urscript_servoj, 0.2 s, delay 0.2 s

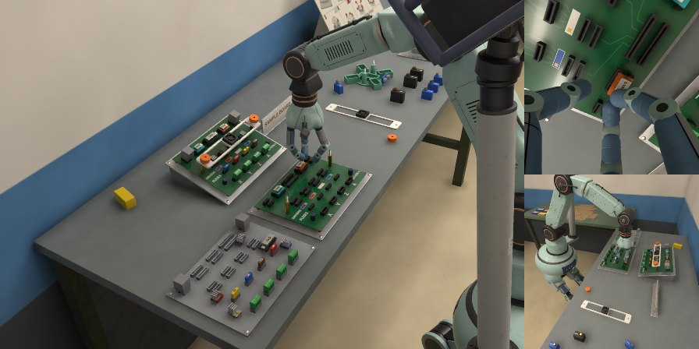R joints -10 17 91 -2 60 -6, 487 89 59, 0 1 -100, 96 29 1, 15, tips 0 -31 146, 7 3 146, -7 3 146. Torso joints 154. Base. Camera -335 869 820, 64 -50 -59, -64 -76 -6
servoj([-0.1795, 0.2987, 1.5896, -0.0308, 1.0544, -0.1001])
rq_move(229)
set_thumb([0.000, -0.031, 0.146])
set_index([0.007, 0.003, 0.146])
set_middle([-0.007, 0.003, 0.146])
set_torso([0.154])
set_base([0.000, 0.000, 0.0000])

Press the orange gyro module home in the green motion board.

servoj([-0.1835, 0.3076, 1.5939, -0.0421, 1.0412, -0.0903])
rq_move(232)
set_thumb([0.000, -0.032, 0.146])
set_index([0.005, 0.003, 0.145])
set_middle([-0.005, 0.003, 0.146])
